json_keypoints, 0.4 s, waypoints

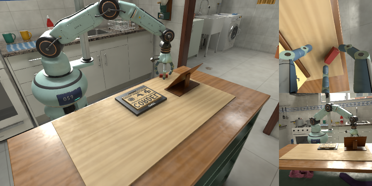R 330 540 41, 0 0 -100, -68 73 0, 80, tips 0 -49 146, 42 24 147, -40 24 146. Base. Camera 954 -209 496, -65 55 -53, 66 75 -2
{"arm": {"points": [329.8, 540.2, 160.7, 364.0, 503.8, 40.7, 295.8, 576.6, 40.6], "thumb": [0.0, -48.6, 146.4], "index": [41.7, 23.7, 146.6], "middle": [-40.5, 23.9, 146.5]}, "base": [0.0, 0.0, 0.000]}

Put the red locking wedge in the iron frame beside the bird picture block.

{"arm": {"points": [330.1, 540.0, 153.9, 358.4, 510.1, 34.0, 302.2, 570.1, 33.9], "thumb": [0.0, -41.7, 146.5], "index": [34.3, 20.1, 146.7], "middle": [-33.3, 19.0, 146.5]}, "base": [0.0, 0.2, 0.000]}
